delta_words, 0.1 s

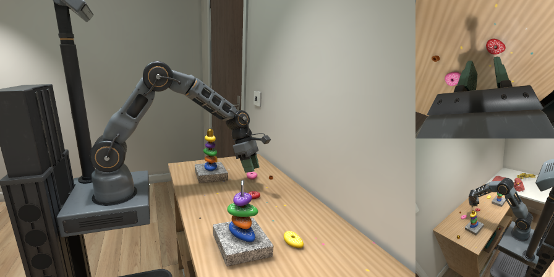R 163 388 900, 27 93 -24, -57 -5 -82, 36. Base. Camera 1294, 0 29 96, 100 2 0

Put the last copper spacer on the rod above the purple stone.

R right 32 down 14 away 43 tipaway 1 cw 2 tipright 1
